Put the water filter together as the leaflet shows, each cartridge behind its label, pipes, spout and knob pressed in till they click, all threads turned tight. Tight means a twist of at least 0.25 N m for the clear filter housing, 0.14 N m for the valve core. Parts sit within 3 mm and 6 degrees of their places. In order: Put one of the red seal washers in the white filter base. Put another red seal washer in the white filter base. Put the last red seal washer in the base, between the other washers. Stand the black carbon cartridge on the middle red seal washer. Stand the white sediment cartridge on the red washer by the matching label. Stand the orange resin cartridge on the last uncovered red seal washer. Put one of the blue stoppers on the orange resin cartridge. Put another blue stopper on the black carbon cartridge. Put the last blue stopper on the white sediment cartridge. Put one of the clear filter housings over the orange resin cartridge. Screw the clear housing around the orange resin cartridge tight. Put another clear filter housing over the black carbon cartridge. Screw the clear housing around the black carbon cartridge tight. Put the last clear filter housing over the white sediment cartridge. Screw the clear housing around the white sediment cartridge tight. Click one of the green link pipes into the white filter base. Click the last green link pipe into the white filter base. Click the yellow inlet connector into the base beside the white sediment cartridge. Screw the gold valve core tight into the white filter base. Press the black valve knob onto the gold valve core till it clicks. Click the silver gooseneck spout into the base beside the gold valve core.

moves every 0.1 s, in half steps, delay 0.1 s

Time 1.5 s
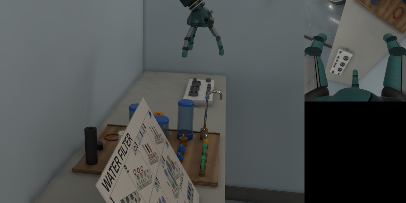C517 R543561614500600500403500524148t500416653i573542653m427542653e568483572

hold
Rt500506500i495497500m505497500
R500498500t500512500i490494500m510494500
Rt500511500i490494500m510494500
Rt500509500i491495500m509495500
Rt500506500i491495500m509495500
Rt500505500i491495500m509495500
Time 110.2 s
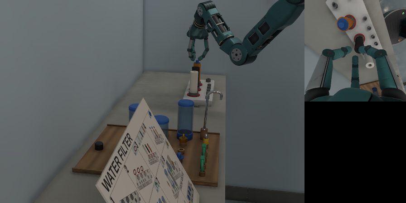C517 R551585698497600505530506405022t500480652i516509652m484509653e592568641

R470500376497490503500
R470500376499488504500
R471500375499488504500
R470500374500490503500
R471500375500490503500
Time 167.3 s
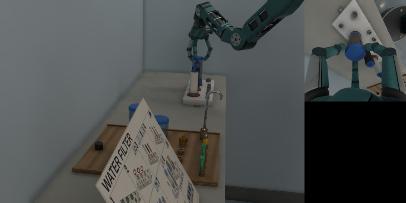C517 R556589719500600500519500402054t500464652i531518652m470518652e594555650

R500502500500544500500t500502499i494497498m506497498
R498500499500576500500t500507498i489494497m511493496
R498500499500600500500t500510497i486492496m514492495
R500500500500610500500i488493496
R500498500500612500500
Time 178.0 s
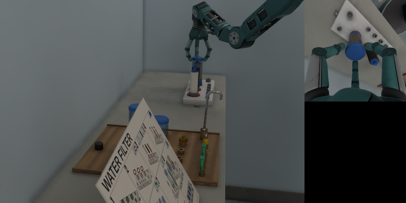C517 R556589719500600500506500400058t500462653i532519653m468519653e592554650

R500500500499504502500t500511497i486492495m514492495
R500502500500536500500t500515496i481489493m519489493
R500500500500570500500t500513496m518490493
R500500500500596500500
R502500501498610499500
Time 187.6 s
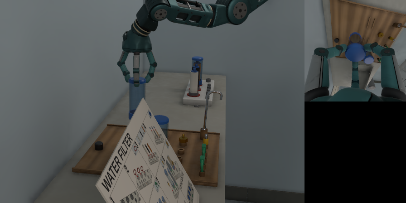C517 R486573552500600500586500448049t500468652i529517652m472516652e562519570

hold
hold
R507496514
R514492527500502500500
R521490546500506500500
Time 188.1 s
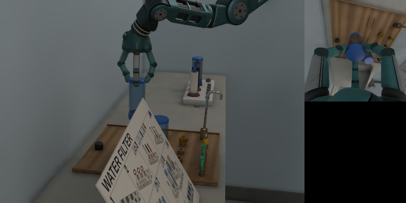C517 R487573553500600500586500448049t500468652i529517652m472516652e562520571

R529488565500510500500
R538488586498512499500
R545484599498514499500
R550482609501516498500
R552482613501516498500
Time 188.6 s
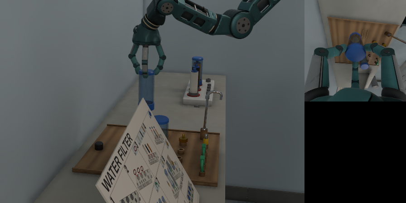C517 R495570572500600499580500441049t500468652i529517652m472516652e569533581

R551482615501516498500
R551480615501516498500
R551480615501516498500
R551482615500514500500
R549482613500514500500
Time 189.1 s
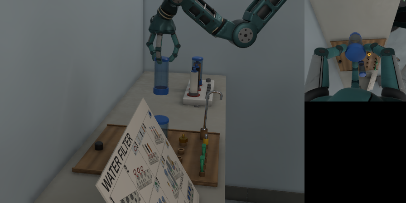C517 R509565603500600500571500429049t500468652i529517652m472516652e577542595

R550482612501516498500
R552480613501516498500
R552480613501516498500
R549482613501516498500
R549482613501516498500
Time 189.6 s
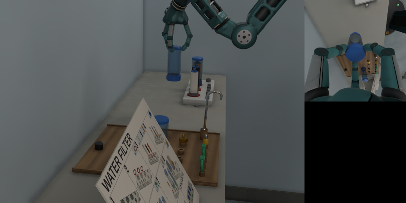C517 R523560633500600499560499420049t500468652i529517652m472516652e583545609

R551480615502516501500
R552480613502516501500i468481482
R552482613501516498500
R550484612501516498500
R550488612501516498500
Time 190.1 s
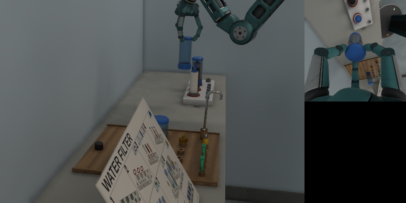C517 R536556663500600499547500412049t500468652i529517652m472516652e586543624

R550490612502516501500
R546496601502514501500
R541500588501512498500
R530508564501508498500
R520514542502506501500
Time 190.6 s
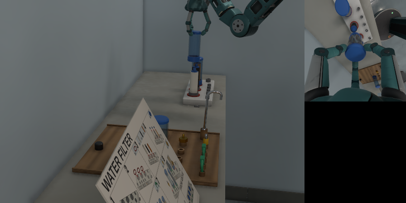C517 R549554691501600499535499406049t500468652i529517652m472516652e590539639

R510514519
R502510504
hold
hold
Ri468480482m531483484
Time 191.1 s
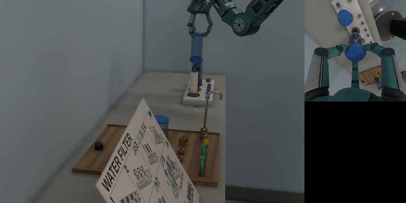C517 R552557697500600500533500406049t500468652i529517652m472516652e592539641

Ri468480482m531483484
R500500500i468480482m531483484
R501508498501500498500i468480482m531483484
R501520498i468480482m531483484
R501538498501500498500i468480482m531483484
R500554500i468480481m531483484
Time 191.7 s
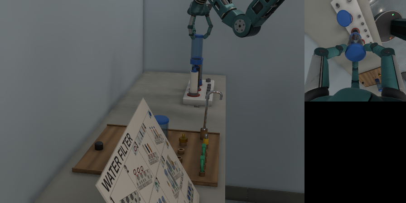C517 R552560697501600501533500406049t500468652i529517652m472516652e593540640

R500568500i468480481m531483484
R500572500i468480481m531483484
R501572498i468480482m531483484
R500566500i469480482m531483484
R500550500i469480482m531483484
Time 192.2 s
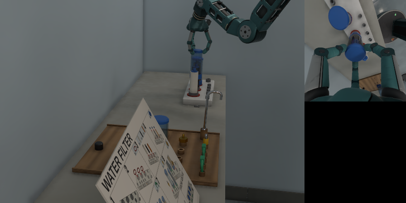C517 R552578697501600501533500406048t500468652i529516652m472516652e597545634

R500536500i468480482m531483484
R500520500i468480482m531483484
R500510500i468480482m531483484
R501504498i469480482m531483484
Ri469480482m531483484
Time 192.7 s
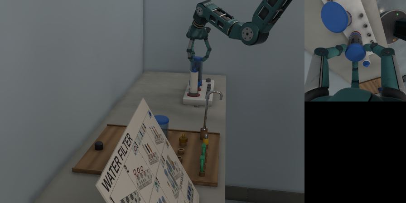C517 R552585697501600501533500406048t500468652i529516652m472516652e599546632

Ri469480482m531483484
Ri469480482m531483484
Ri469480481m531483484
R500502500i469480481m531483484
R500506500i469480482m531483484
R500510500i469480482m531483484
R500510500i469480482m531483484
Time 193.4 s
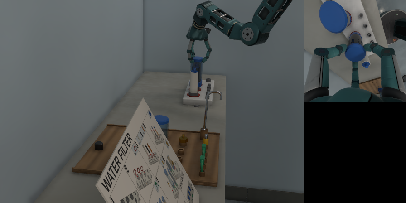C517 R552587697501600501533500406048t500468652i528516652m472516652e599546632

Ri469480482m531483484
R500502500500502500500i469480482m531483484
R500502500500514500500i469480482m531483484
R500502500500528500500i469480482m531483484
R500502500500546500500i469480482m531483484
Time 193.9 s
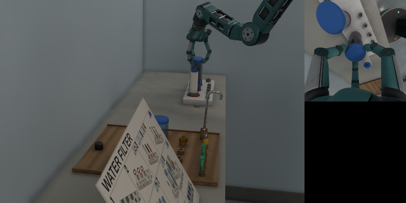C517 R552588697501600501526501403048t500468652i528516652m472516652e599547632

R500502500500560500500i469480482m531483484
R500502500500570500500i469480482m531483484
R500502500500576500500i469480482m531483484
R500502500500580500500i469480482m531483484
R500502500498580499500i469480482m531483484
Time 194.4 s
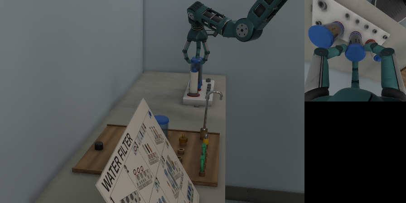C517 R552588697501600501467501406048t500468652i528516651m472516652e593543634

R502502501498578499500i469480482m531483484
R502502501500574500500i469480482m531483484
R502502501500564500500i469480482m531483484
R502502501500550500500i469480482m531483484
R502502501500532500500i469480482m531483484
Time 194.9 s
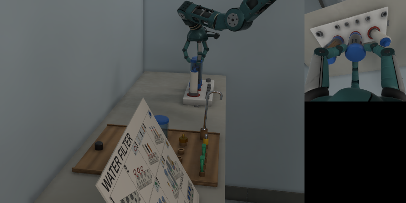C517 R552588697501600500416501445048t500468652i529516651m472516652e585534641

R502502501500516500500i469480482m531483484
Ri469480482m531483484
Ri469480482m531483484
Ri469480482m531483484
Ri469480482m531483484
R500502500500500500500t500520493i476484488m524487490
R500498500500504500500t500507498i491494497m509495498
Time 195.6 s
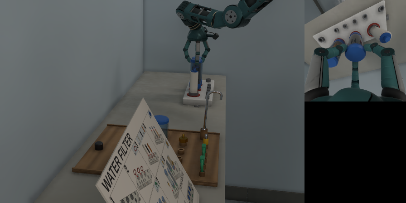C517 R552588697501600500411501455048t500468652i529516651m472516652e583531643

R500496500499504502500t500499500i500500501m499500500
R500496500500484503500t500499500i501500500
R500498500502456501500t500499500i501501500m499501500
R500498497500424500500t500498499i501501499m499501499
R501500498500402500500
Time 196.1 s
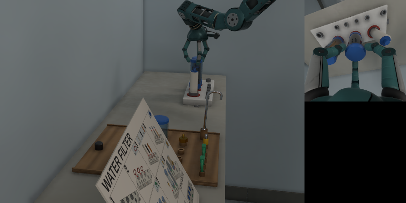C517 R552587697500600500421500439054t500465652i531518652m470518652e585534641

R500500500500392500500m499501500
R500500500500388500500
R500500500500388500500
R502500501502396501500t500500502i499499501m501499501
R502500501502430501500t500502502i497498501m503498501
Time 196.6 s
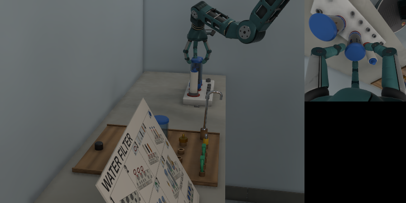C517 R552587697501600500509500400057t500463651i532518652m468518652e596545633

R502500501500470500500t500503501m503498500
R500502500500510500500t500502499i498499499
R500502500500544500500t500504498i494496497m507496497
R500502500500576500500t500508497i488493496m513493495
R500500500500600500500t500510497i487492496m514492495
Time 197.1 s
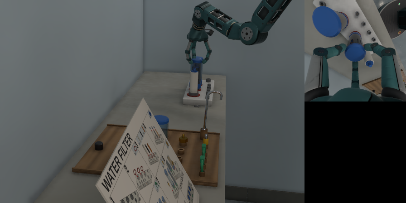C517 R552588697500600500509500400052t500466652i530517652m471517652e598546632

R500498500500610500500
R500498500500612500500
R500498500500610500500
R500498500501604498500t500507498i491495497m510494497
R500498500501572498500t500502499i497498499m503498499
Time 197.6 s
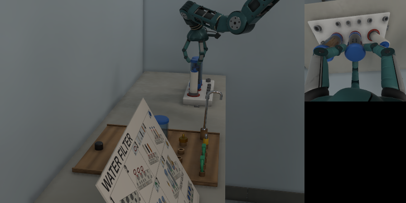C517 R552588697500600500421500438050t500466652i529517652m471517652e587537639

R500498500500532500500t500499500i501500500m499500500
R500498500500490500500t500499500m499501500
R500498500500456500500t500498500i501501500m499501500
R500500500500422500500i501501500m499501500
R500500500499400502500
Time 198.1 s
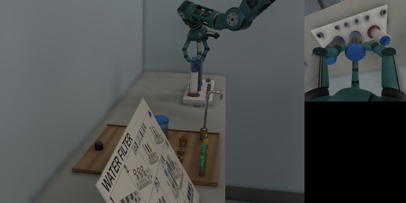C517 R552587697500600500421500439055t500464652i531518652m469518652e584534641

R501500498500390500500
R501500498500390500500m499501500
R501502498500390500500t500499500i501501500
R502500501502396501500t500501500i498499500m502499500
R502500501502428501500t500504500i497498500m504498500
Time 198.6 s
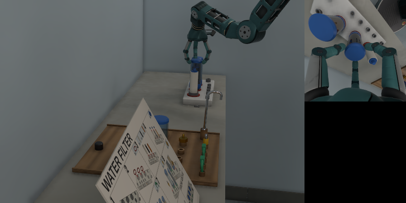C517 R552588697500600499508499400057t500463652i532518652m468519652e596545633

R502500501500468500500
R500502500500510500500t500499500i499500500m501499500
R500502500500544500500t500503499i494497498m506496498
R500502500500576500500t500508498i489494496m512493496
R500500500500600500500t500510497i487492495m514492495
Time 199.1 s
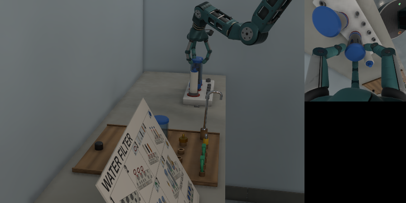C517 R552588697500600500510500400052t500465652i529517652m470517652e598546632

R500500500500610500500i488493496
R499500502498612499500
R499498502498612499500
R500498500501606498500t500506498i491495497m510494497
R500498500501572498500t500502499i497498499m503498499
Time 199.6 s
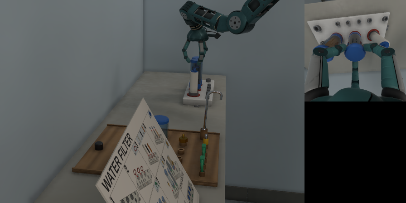C517 R552588697500600500421499438050t500466651i528516651m471517652e587536639

R502498501500530500500t500499500i501500500m499500500
R502498501500488500500t500499500i501501500m499501500
R500498500500456500500t500498500i501501500m499501500
R500500500500424500500
R500502500500402500500
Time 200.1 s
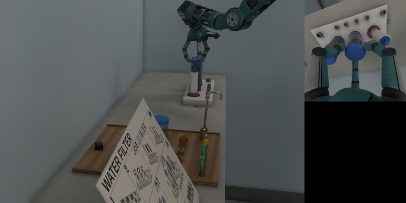C517 R552587697500600500421500439055t500464652i531518652m469518652e585534641

R501500498500390500500t500501500
R501500498500388500500
R502500501500388500500
R502500501500396500500t500501501i499499501m502499500
R502500501502430501500t500503501i498499501m503498500
